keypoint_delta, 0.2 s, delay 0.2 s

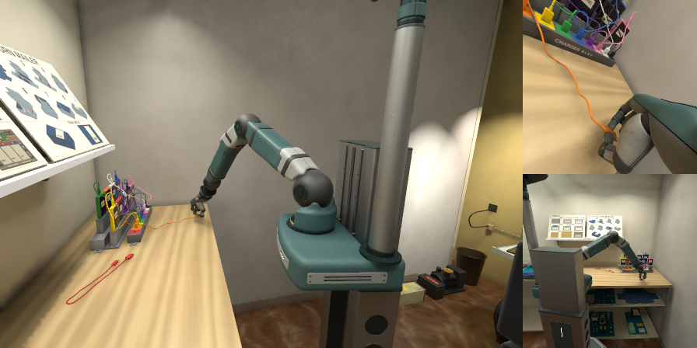R -300 477 1201, 3 100 8, -74 -3 67, 0, tips 18 36 105, 18 58 108, 7 45 63. Base. Camera 501, 1 20 98, 100 -3 0

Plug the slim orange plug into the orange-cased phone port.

R496484487463501491467498495t500510496i502488493m500500500 B500500500
